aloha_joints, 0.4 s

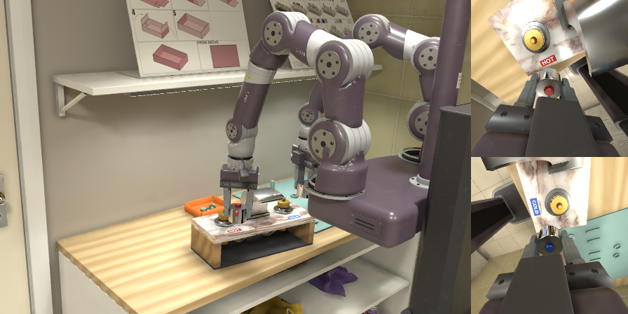R joints -23 6 54 96 0 24 -57, 348 -63 171, 0 0 -100, 99 -17 0, 46. L joints 3 3 57 100 -1 20 -49, 347 204 160, 0 1 -100, -73 -69 0, 46. Torso joints 846. Base. Camera -564 1046 686, 71 -64 -29, -66 -75 4
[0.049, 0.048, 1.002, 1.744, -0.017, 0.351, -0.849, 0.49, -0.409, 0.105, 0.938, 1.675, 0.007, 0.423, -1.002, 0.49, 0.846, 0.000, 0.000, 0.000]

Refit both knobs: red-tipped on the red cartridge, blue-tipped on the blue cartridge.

[-0.049, 0.172, 0.889, 1.584, 0.008, 0.506, -1.497, 0.38, -0.524, 0.278, 0.822, 1.464, 0.015, 0.573, -0.894, 0.38, 0.846, 0.000, 0.000, 0.000]
